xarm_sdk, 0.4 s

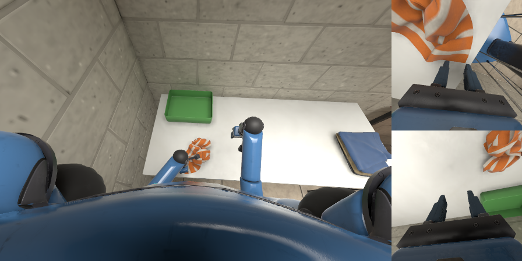R 445 -200 234, 26 0 -97, 0 100 0, 51. L 284 95 57, 0 0 -100, -97 -26 0, 36. Base. Head 5 62. Camera 94 6 925, 47 4 -88, 9 -100 0
right.set_servo_cartesian([445.3, -200.2, 233.5, -179.9, 15.1, 179.8])
right.set_gripper_position(457)
left.set_servo_cartesian([283.7, 95.3, 57.5, -179.9, 0.1, -74.9])
left.set_gripper_position(328)
base.move(0.0, 0.0, 0.0)
head.move(4.9, 62.0)

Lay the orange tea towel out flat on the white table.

right.set_servo_cartesian([445.4, -200.3, 233.5, -179.9, 15.1, 179.8])
left.set_servo_cartesian([288.2, 91.4, 50.8, -179.9, 0.1, -74.9])
